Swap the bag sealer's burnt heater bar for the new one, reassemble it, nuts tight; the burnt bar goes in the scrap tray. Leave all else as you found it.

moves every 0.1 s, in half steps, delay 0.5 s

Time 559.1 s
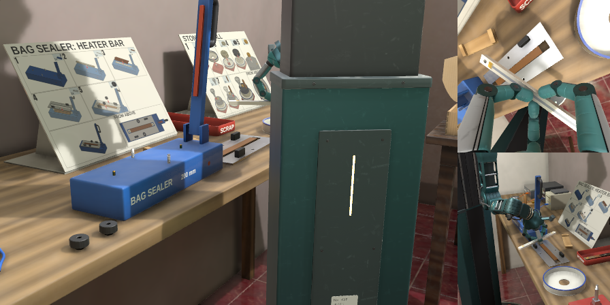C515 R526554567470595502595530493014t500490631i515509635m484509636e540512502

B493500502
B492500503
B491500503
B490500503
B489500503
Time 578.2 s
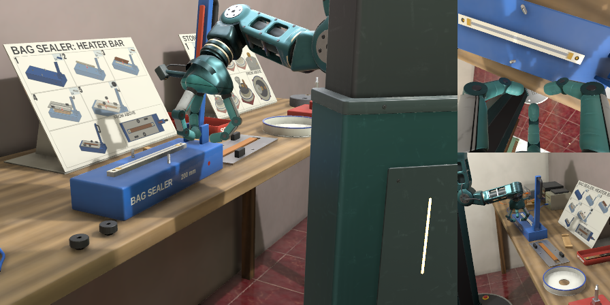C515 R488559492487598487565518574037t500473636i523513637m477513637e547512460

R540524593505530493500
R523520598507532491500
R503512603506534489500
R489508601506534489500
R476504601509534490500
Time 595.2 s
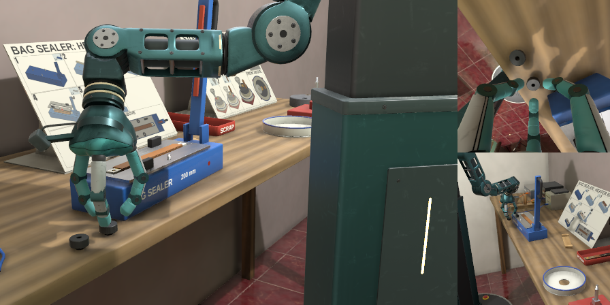C515 R454573434500600500497500600038t500472653i523514652m477513653e518507458

Rt500505500i496497500m505497500
Rt500505500
Rt500505500i496497500m505497500
Rt500505500i496497500m504498500
Rt500502499i497498499m503498499
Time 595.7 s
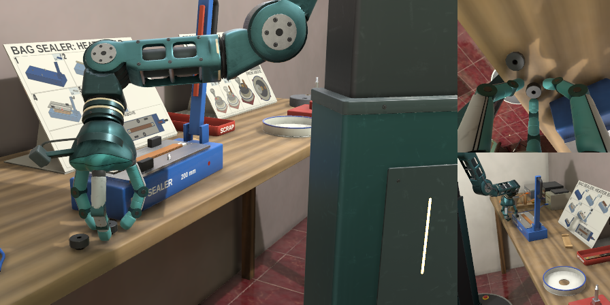C515 R454578434500600500497500600038t500472653i523514652m477513653e517507457

Rt500505497i493496496m507496496
Rt500509496i488493494m512493494
Rt500510496i487493493m513492493
hold
Ri488493494
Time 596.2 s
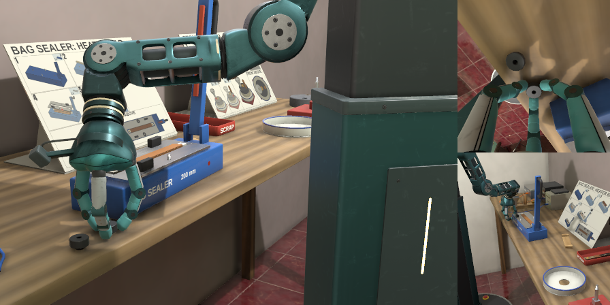C515 R454578434500600500497500600024t500480653i518511653m483510653e517507457

R500494500
R500488500
R500486500
R500486500
hold
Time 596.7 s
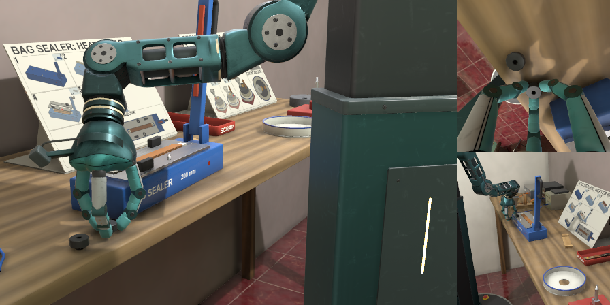C515 R454578434500600500497500600021t500481652i517510652m484509652e517507457

hold
hold
R504482501
R511462504500504500500
R533446515500512500500
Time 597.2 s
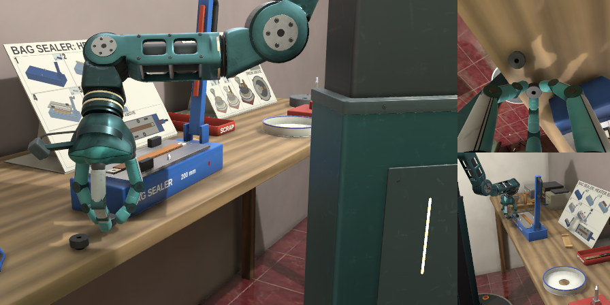C515 R453575434500600500497500600021t500481652i517510652m484509652e518507457

R551438528500518500500
R558436545500522500500
R551440560500526500500
R534454580500526500500
R518470594502524500500
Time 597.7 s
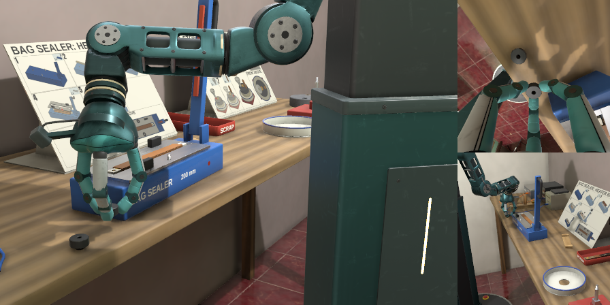C515 R454571434500600500498500600021t500481652i517510652m484509652e519507458

R509486602502524498500
R505496605500522498500
R509502604500522500500
R515506601502522500500
R518514580502518498500
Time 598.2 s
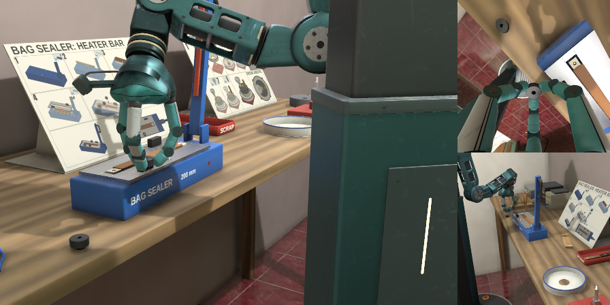C515 R467555450499600500520501598021t500481652i517510652m484509652e535511461

R516520556502512498500
R509516529
hold
hold
R500500500
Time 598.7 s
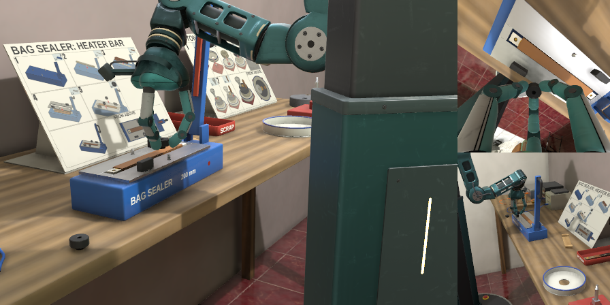C515 R470554474499600499538501593021t500481652i517510652m484509652e536511465

hold
hold
hold
R500506500
R498512498500502502500
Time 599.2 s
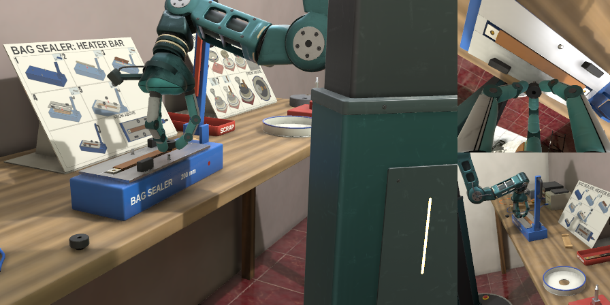C515 R472557482500600500543500590021t500481652i517510652m484509652e536511466

R498512498
R500510500
R500512500
R500512500
R500508500
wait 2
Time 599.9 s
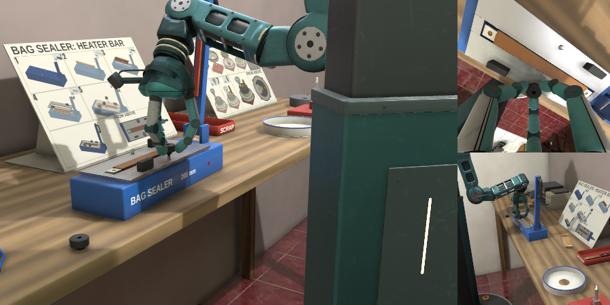C515 R472559482499600500543500590021t500481652i517510652m484509652e537511466

R498500500500534500500t500508496i490493495m510493494
R498500500500570500500t500507497i491494496m509493495
R498500500500586500500i492494496m508494495
R498500500500588500500t500506498i493495497m508494496
R498502500502588500500i493495497m508494496
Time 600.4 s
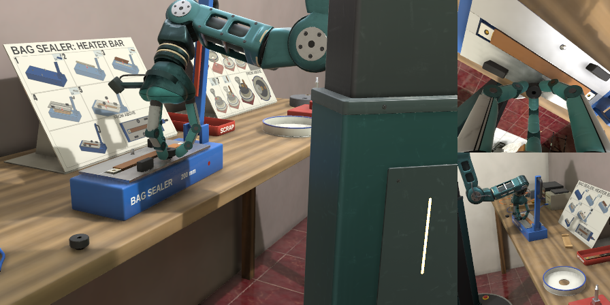C515 R472561482499600500543500590021t500481652i517510652m484509652e537511466

R498500500502588502500i494495497m507494497
R500500502500586502500i494495497m507494497
R500500502500580502500t500504498i495496498m505496497
R498500500500548500500t500501499i498499499m502498499
R498500500500508500500t500499500i501500500m500500499
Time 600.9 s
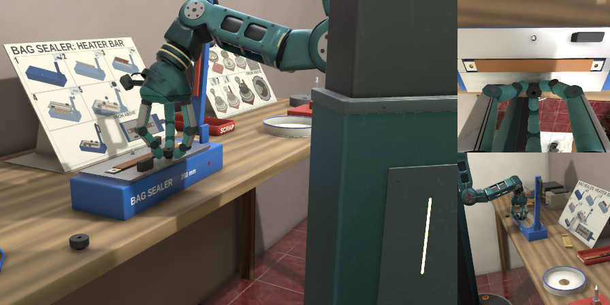C515 R472561482500600500589500546022t500481652i517510652m484509652e544512462

R500500502500456500500t500499500i501501500m499501500
R500500502500416500500t500498500i501501500m498501500
R500500500500396500500t500498500i502501500m498501500
R500500500500390500500i499499500
R500500500500388500500t500501500m502499500
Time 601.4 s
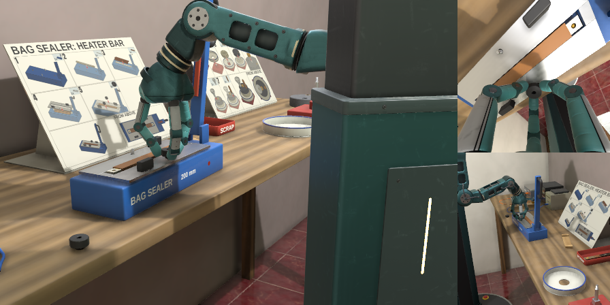C515 R472561482500600500599500488023t500480652i518510652m483510652e551512459

R498500500498392500500t500505499i494497498m506496498
R498500500498432498500t500503500i497499500m503498500
R500500500498482498500t500499500i499500500m501500500
R502500500500540498500t500502499i496498499m505497498
R502500500500584500500t500505498i493496497m509495496
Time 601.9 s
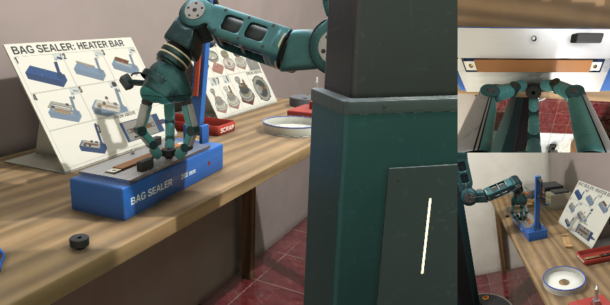C515 R472561482500600501578500563028t500477652i519511652m481511652e545512461

R502500500500606500500m508495496
R500500498500610500500t500505498i493496496
R500500498500610500500
R500498498502606502500i494497497m506496497
R498498498502570502500t500502499i498499499m503499499
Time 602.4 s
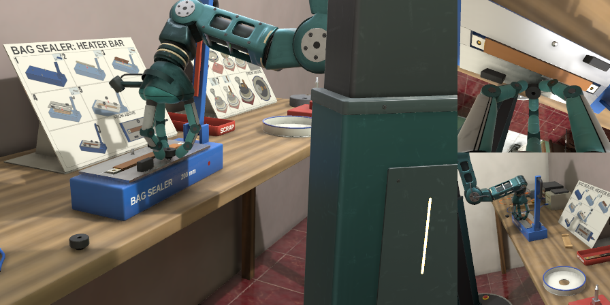C515 R471561482500600500564500577023t500479652i516509652m482510652e539512465

R498498498500524502500t500499500i500500501m499500500
R500498500500468500500t500498500i501500500
R500500500502422500500t500498500i501501500m498501500
R498502500500398500500t500497500i502501499m498501500
R498500500500390500500t500499501i501500500m500500501
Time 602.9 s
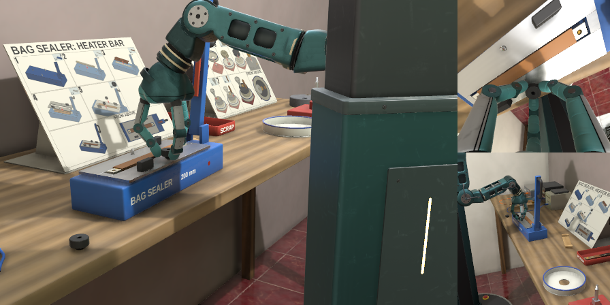C515 R472561482501600500600499499022t500480652i516509652m483510652e550512459

R498498502500390500500t500503501m504498500
R500500502500390500500i501500500
R500500502498422500500t500505500m501499500
R498500502498470498500t500502499i496498499m504498498
R500500502500528498500t500505497i492495497m509495496
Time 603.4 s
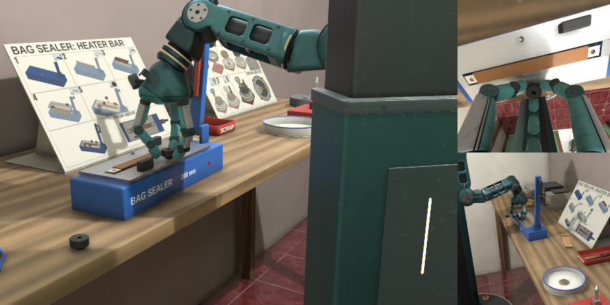C515 R472561482500600501591500542028t500477652i519511652m481511652e548512460

R500500500500578498500t500504497
R500500500500606500500t500502499i497498499m506496497
R500500500500612502500t500503499i496498499m507496497
R500500500502610502500t500504498i495497498m507496496
R500500500502606500500
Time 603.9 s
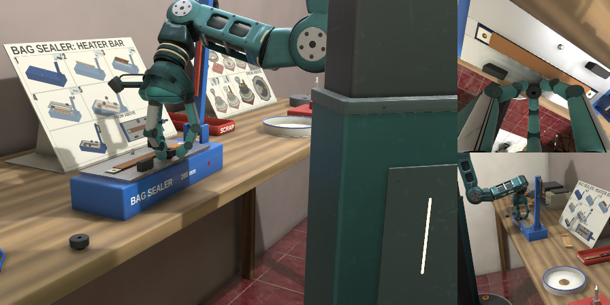C515 R471561482500600500549500587024t500480653i517510652m482510653e538511466

R498498500500576502500t500502499i498499499m503498498
Rt500499500i501500500m500500501
R500498500500480500500m499500500
R500500500500430500500t500498501i501501500m499501500
R500502500500400500500t500497501i502501500m498501500
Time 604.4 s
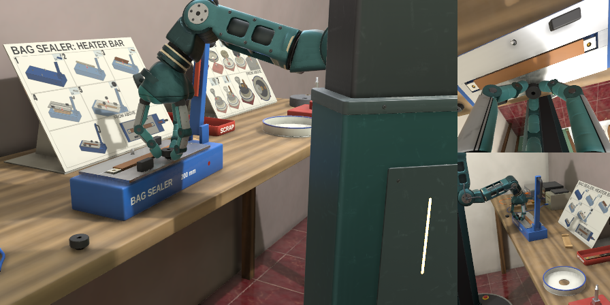C515 R472561482501600501599499511022t500480652i516509652m483510652e549512460

R500502500500392500500t500496500i503502500m497502500
R498500500500390500500t500502500i499500501m501499500
R500500500498388500500t500505499i496497499m506496498
R500498500498414498500t500502500i499499500m503499499
R500498500500460498500t500501500i499500500
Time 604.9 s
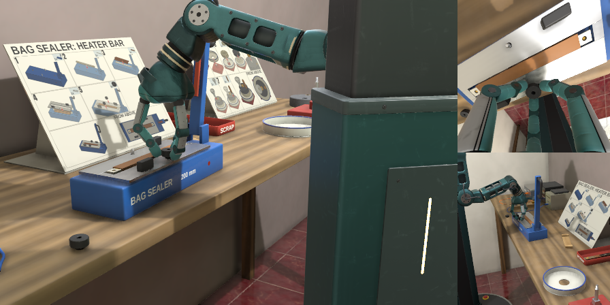C515 R472561482500600501598500520026t500478652i518510652m481511653e550512459

R500500500500516498500t500503499i496498498m504498498
R502502500500568500500t500505498i493496497m508495497
R502500500500600500500t500503499i496498499m505497498
R502500500500610500500t500503499i497498499m505497498
R500500500500612500500i496497498m505497498
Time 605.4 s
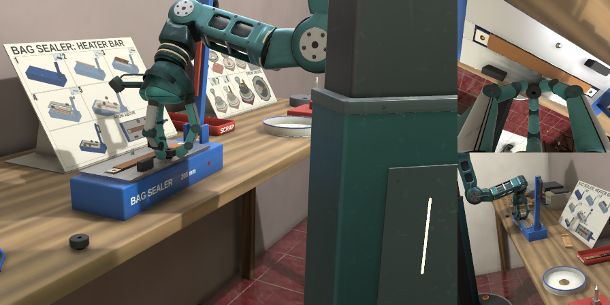C515 R471561482499600500548500588025t500479652i518510652m482511652e538512465

R500500500500610502500t500505498i495497497m506496497
R500500500500586502500t500503499i497498499m503498499
R498498498502542502500t500501500i500500501m501500500
R498498498502490500500t500499500i501501500m499500500
R500500500500438500500t500498500i501501500m499501500
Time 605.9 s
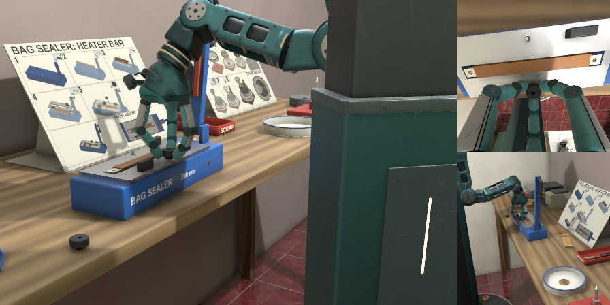C515 R472561482500600500590499544023t500480652i517510652m483510652e546512461

R500502502500406500500t500497500i502501500m498501500
R500500502500392500500t500497500i502501500m497502500
R500500500500388500500t500504500i497498500m501500500
R498500500498388500500t500504499i495497498m505497498
R498500500498406500500t500501500i499500500m501500500
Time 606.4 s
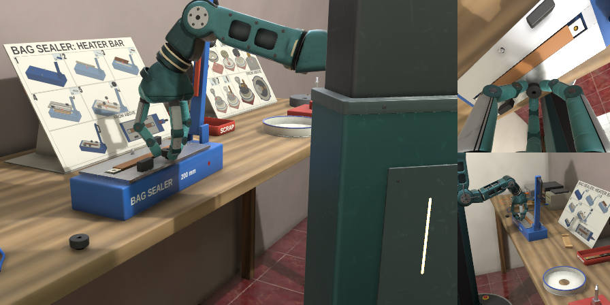C515 R472561482500600500600500498025t500479652i518510652m482510652e551512459

R500500500500450498500t500501500i499500500m501500500
R500500500500504498500t500504499i496498499m503498499
R502500500500560500500t500505498i494496497m506497497
R502500502500596500500t500503499i495497498m505497498
R502500500500610500500t500504499m505497498
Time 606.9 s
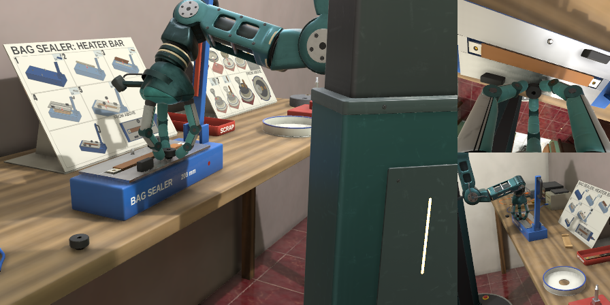C515 R472561482499600501565500576025t500480652i517510652m482511652e541512464

R502500500500612500500t500505498i495497498m506497498
R502500500500610502500i494496497m506496497
R500500498500594502500t500503498i496498498m504498498
R500498498502552502500t500501500i499500500m501500500
R500498500502502502500t500499500i501500500m499501500
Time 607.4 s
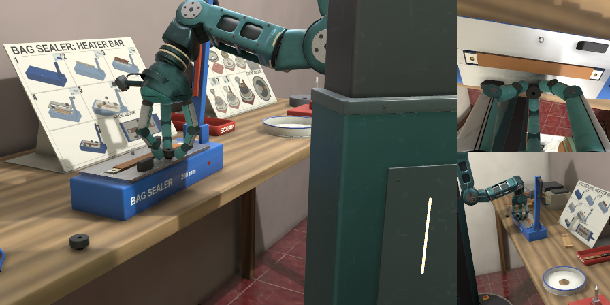C515 R471561482500600500582500557023t500480652i516509652m482510652e543512463

R500500500500450500500t500498500i501501500m498501500
R500500500500412498500t500498500i502501500m498501500
R498500500500394500500t500498500i502501500m497501500
R498500500500388502500t500500501i497498500m502499500
R498500502500388500500t500501500m503498500
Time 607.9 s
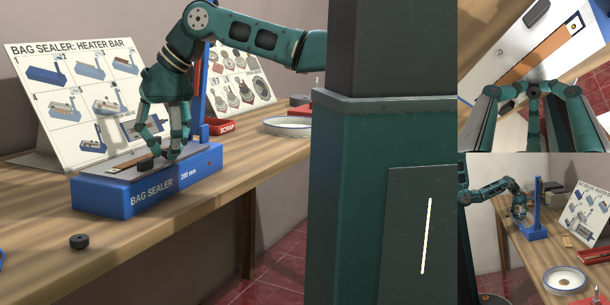C515 R472561482500600500599500488024t500480652i517510652m482510652e551512459

R500498502500400500500t500501500i497498500
R500498500498438500500t500502499i499499499m499500500
Rt500505498i495497497m504498498
R500500500500496498500t500507498i492496496m506496497
R500500500t500505499i494496498m505497498
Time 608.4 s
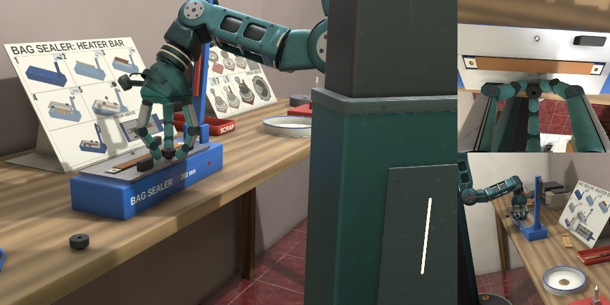C515 R472561482499600501575500566027t500477653i518510653m481511652e544512462

Ri494497497
R500500500500502500500
R500500500500504500500
R500500500500516500500
R502500500500554500500
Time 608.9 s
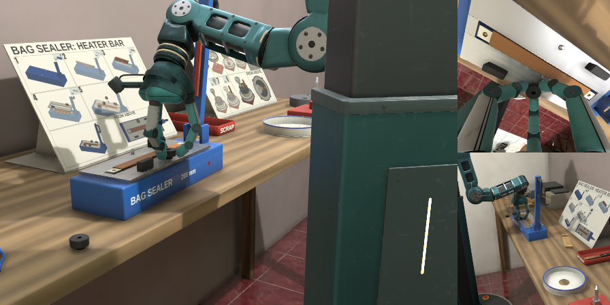C515 R471561482499600500545500589023t500480652i516509652m482510652e537511466

R502500500500590500500
R502500500500608500500
R502500500500612500500t500504498i494497498m506497498
R502500498502610500500t500505497i493496497m507497497
R500500498502600502500t500504498i494497498m505497498
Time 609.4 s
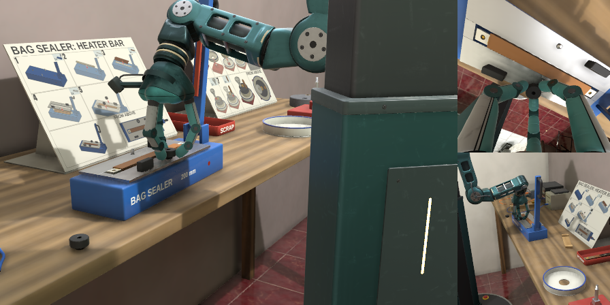C515 R471561482500600500554500584023t500480653i516509652m482510652e538511466

R498500498502560502500t500502499i498499499m501499499
R498500500500512502500t500499501i501500500m499501500
R500500500500458500500t500498501i501501500m498501500
R500500500500418500500t500498500i501501499m498501500
R500500500500396500500t500498500i502501500m498501500
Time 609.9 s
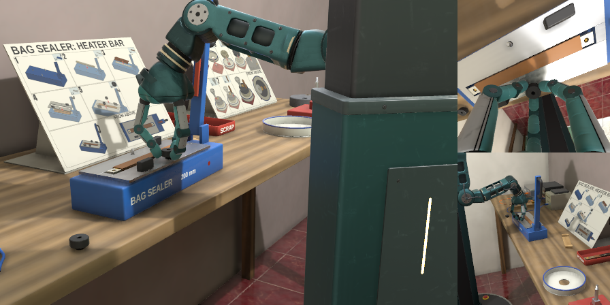C515 R472561482501600500600499504022t500480652i516509652m483510652e549512460

R500500500500390500500t500504499i498499500m501499500
R498500502500388500500t500504500m503498501
R498500502500394500500i497498500
R498500502498432500500t500501500i499499500m501500500
R500500500498482500500t500504498i496497498m504498498
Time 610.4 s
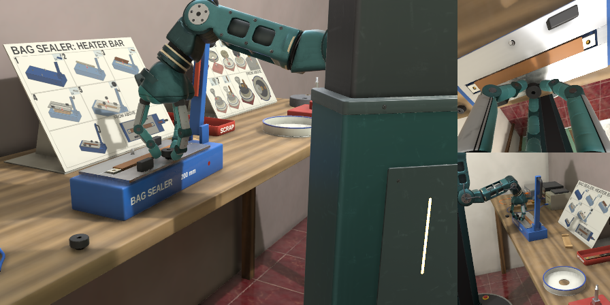C515 R472561482500600500598500517027t500478653i518510652m481511652e549512459

R502500500500540498500t500506497i493496497m507496496
R502500500500584498500t500505498i495497498m506497497
R502500500500606500500i495497497
R502498500502612502500t500505498i494497497m506496497
R502498500502612502500t500506498i493496497
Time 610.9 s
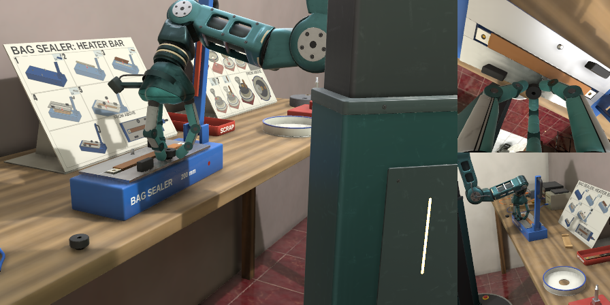C515 R471561482499600500547500588024t500480653i517510653m481511653e538511466

R500498500500606502500i494497497
R500498500500570502500t500502499i498499499m502499499
R500498498500524502500t500499500i501500500m499500500
R500498500500468500500t500498500m499501500
R500500500502424500500t500498500i501501500m498501500
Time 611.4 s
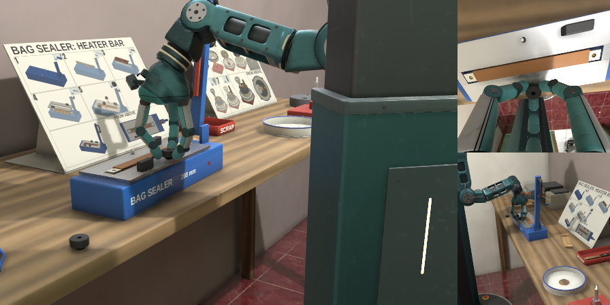C515 R472561482501600500596499528022t500481653i516509652m482510652e547512460

R500500500500398500500t500498500i502501500m498501500
R500500500500390500500t500502499i499500500m501500500
R496498503500388502500
R498500502500390500500t500505498i494497498m505497498
R498500500498424500500t500507497i491495496m508495496
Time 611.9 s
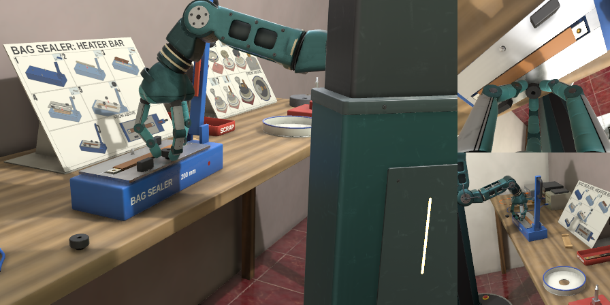C515 R472561482500600500600500505026t500479653i518510652m481511652e550512459

R500500500498470498500m507496497
R500500500500528498500t500505498i494497497
R500500500500578500500t500504499i496498498m504498498
R502498500500604500500
R502500500500612500500m505497498
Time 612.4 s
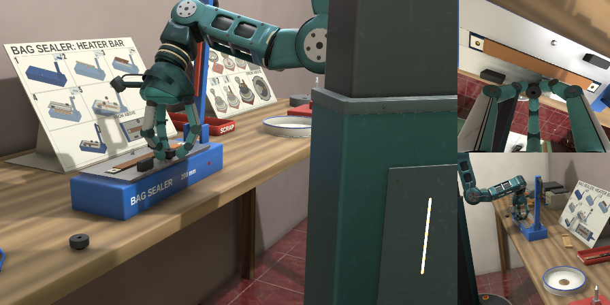C515 R471561482499600501552500585023t500480652i517510652m482510652e540512464

R500500500500610500500t500505498i494497498
R500500500502608502500m505497498
R500498500502578502500t500502499i497498499m503498499
Rt500499500i501500500m500500499
R500500500500478500500t500499500m499501500
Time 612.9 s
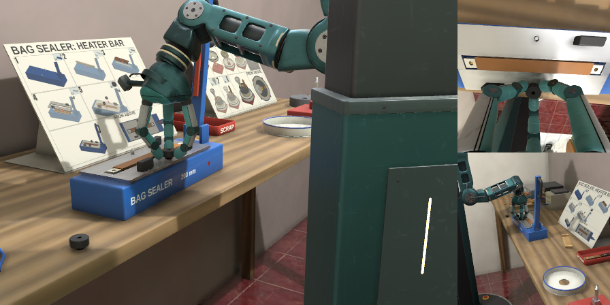C515 R472561482500600500587500550023t500480652i517510652m483510651e544512462

R500500500500430500500t500498500i502501500m498501500
R500500500500402500500t500498500m498501500
R500500500500390500500t500497500i503502500m497502500
R498500502500388502500t500504500i497498500m502499501
R498500502500388500500
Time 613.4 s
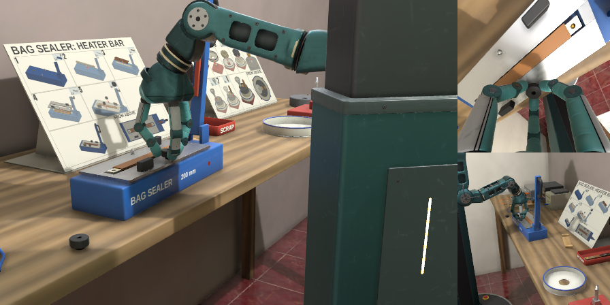C515 R472561482500600500599500489024t500479652i517510652m482510651e551512459

R498500500498414500500
Rt500501500i499500500m501500500
R500500500500518498500t500504498i495497497m505497497
R502500500500570498500i494497497m506496497
R502500500500600500500t500504498
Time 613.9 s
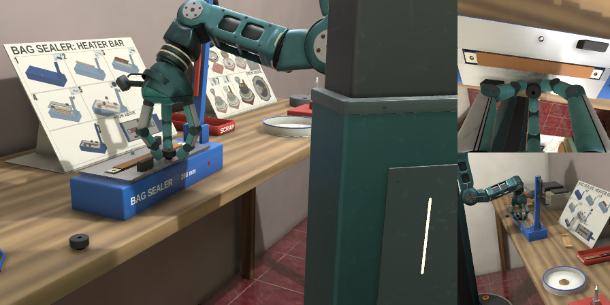C515 R472561482500600501576500565029t500477652i519511652m480512652e543512462

R502500500500610500500t500504498
R502500500502612500500t500505498i494497497m506497497
R502498500502610502500t500506498i493496497m507496497
R500498498501586504500t500503499i496498499m504498499
R500498498500544502500t500501500i499500500m501500500
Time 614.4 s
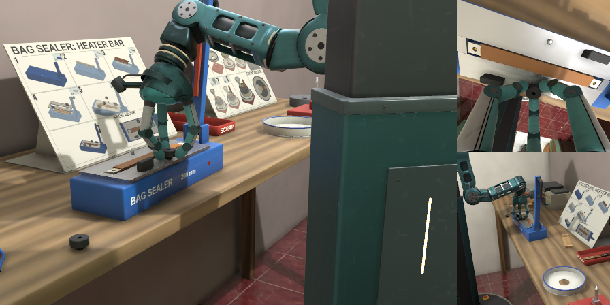C515 R471561482500600500572500569022t500481652i516509652m482510652e540512464

R500498500500492500500t500499500i501500500m499501500
R500500500502440500500t500498500i501501500m498501500
R500500500502406500500t500498500i502501500m498501500
R500500500500392500500t500497500i502501500m497502500
R498500502498388500500t500501500i499500500m504498500
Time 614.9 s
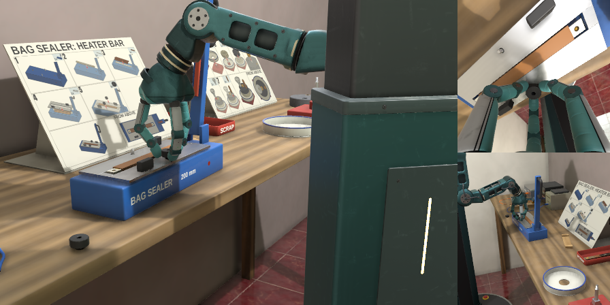C515 R472561482500600500599500489023t500481652i517510652m482510652e551512459

R498500502498388500500t500504499i495497499m504498499
R498498500500406500500t500502500i499499500m501500500
R498500500500450500500t500504500m500500501
R500500500500506498500t500503499i496498498m505497498
R502500500500560498500t500504498i494496497m507496497
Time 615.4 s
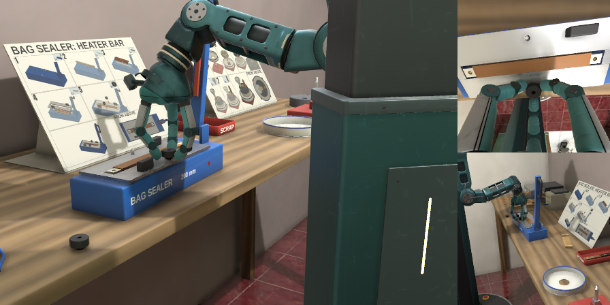C515 R472561482500600501585499553029t500477653i519511653m480512652e546512461

R502500500500596500500t500502498i496498498m505497497
R502500500500610500500
R500500500500612500500t500503499i495497498m505497498
R500500500500610502500t500505498
R500498500503594504500t500503499i497498499m503498499
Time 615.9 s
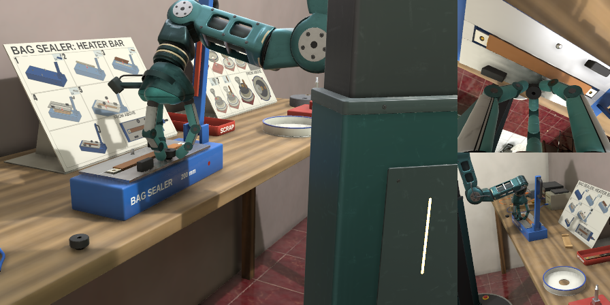C515 R471561482500600500556500583023t500480653i517510652m482510653e538512465

R498498500502552502500t500501500i499500500m501500500
R498498500500502502500t500499500i501500500m499500500
R500500500500448500500t500498500i501501500m499501500
R500500500500410500500t500497500i502501500m498501500
R498500500500394500500t500497500i502501500m498501500
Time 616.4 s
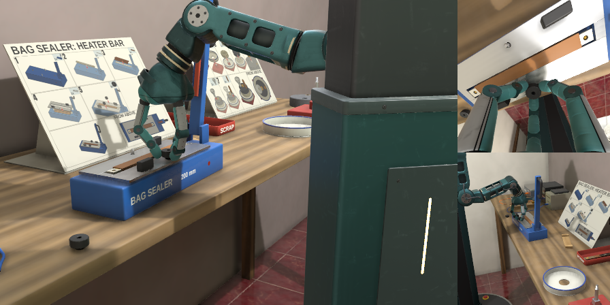C515 R472561482501600500600499501022t500480652i516509652m483510652e549512459

R498500500500390500500t500503500i497498500m503498500
R500500500500388500500
R500500502500398500500t500505500
R500500502498438500500t500501499i497498498m502499498
Rt500504497i493496496m506496496
